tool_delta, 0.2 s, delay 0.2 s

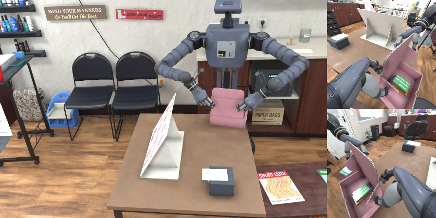R 232 875 1575, 60 78 20, 21 9 -97, 46, tips 14 16 124, 24 77 125, 6 76 125, -9 40 66, -21 39 60. L 405 874 1513, -33 78 54, 79 -9 61, 46, tips 14 -15 124, 24 -75 126, 6 -77 125, -10 -40 66, -21 -39 59. Base. Camera 1828, -3 49 87, 100 6 0

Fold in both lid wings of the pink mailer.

R507504502491506497476t501506500i500492500m500492500r500500500l500501500 L507496502509506503491t501499500i500510500m500509500r500500500l500500500 B500500500
